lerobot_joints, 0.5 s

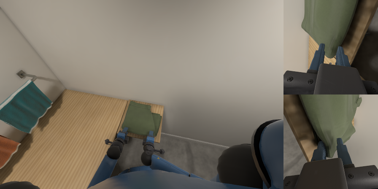R joints -52 -22 100 -55 -68 0, 371 -118 712, 75 -27 -60, 56 -21 80, 28. L joints -27 -24 103 -12 -27 -75, 420 66 725, 75 -28 -60, -56 20 -80, 28. Torso joints 796. Base. Head -8 52. Camera 104 -10 1555, 61 -9 -79, -14 -99 0
{"right_j1.pos": -52.1, "right_j2.pos": -22.0, "right_j3.pos": 99.6, "right_j4.pos": -55.1, "right_j5.pos": -68.3, "right_j6.pos": -0.4, "right_grip.pos": 30, "left_j1.pos": -27.1, "left_j2.pos": -23.7, "left_j3.pos": 103.0, "left_j4.pos": -12.2, "left_j5.pos": -26.5, "left_j6.pos": -74.8, "left_grip.pos": 30, "t1.pos": 796.3, "forward.pos": 0.0, "left.pos": 0.0, "turn_left.pos": 0.0, "pan.pos": -8.0, "tilt.pos": 52.0}

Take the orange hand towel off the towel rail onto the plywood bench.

{"right_j1.pos": -52.8, "right_j2.pos": -23.5, "right_j3.pos": 106.0, "right_j4.pos": -50.7, "right_j5.pos": -71.6, "right_j6.pos": -5.4, "right_grip.pos": 30, "left_j1.pos": -27.7, "left_j2.pos": -25.9, "left_j3.pos": 110.2, "left_j4.pos": -11.0, "left_j5.pos": -34.6, "left_j6.pos": -75.7, "left_grip.pos": 30, "t1.pos": 796.3, "forward.pos": 0.0, "left.pos": 0.0, "turn_left.pos": 0.0, "pan.pos": -8.0, "tilt.pos": 52.0}
